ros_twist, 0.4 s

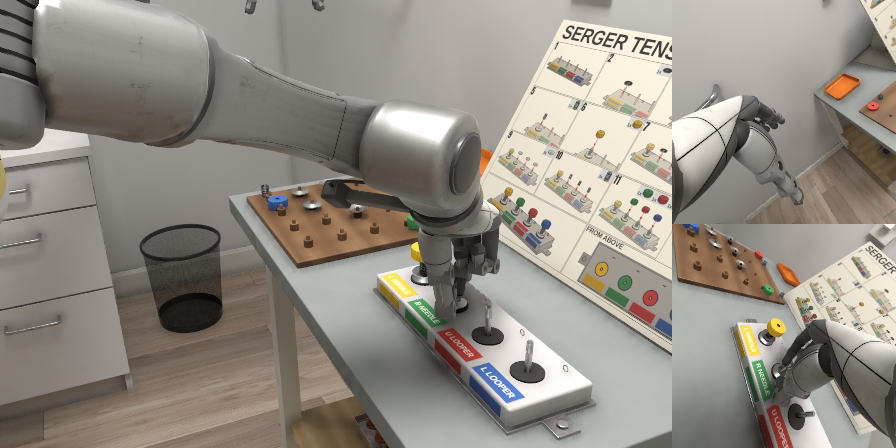R 635 -328 851, 8 0 -100, 64 77 5, 10, tips 17 32 123, 18 69 124, 7 48 70, -11 45 62. L 584 338 1087, 0 0 -100, -100 0 0, 104, tips 9 10 133, 25 -112 135, 6 -113 135, -11 -113 131. Base. Camera 381 -900 1222, 20 89 -41, 97 -24 -4

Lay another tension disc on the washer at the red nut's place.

right_twist: {linear: {x: 0.000, y: 0.000, z: 0.000}, angular: {x: 0.00, y: 0.00, z: 0.00}}
right_gripper: {position: 0.020}
right_thumb: {thumb_x: -0.003, thumb_y: -0.016, thumb_z: 0.000}
right_index: {index_x: -0.003, index_y: 0.019, index_z: 0.000}
right_middle: {middle_x: 0.000, middle_y: -0.001, middle_z: 0.019}
right_ring: {ring_x: 0.000, ring_y: -0.001, ring_z: 0.015}
left_twist: {linear: {x: 0.000, y: 0.000, z: 0.000}, angular: {x: 0.00, y: 0.00, z: 0.00}}
left_gripper: {position: 0.104}
left_thumb: {thumb_x: 0.000, thumb_y: 0.000, thumb_z: 0.000}
left_index: {index_x: 0.000, index_y: 0.000, index_z: 0.000}
left_middle: {middle_x: 0.000, middle_y: 0.000, middle_z: 0.000}
left_ring: {ring_x: 0.000, ring_y: 0.000, ring_z: 0.000}
cmd_vel: {linear: {x: 0.000, y: 0.000}, angular: {z: 0.000}}
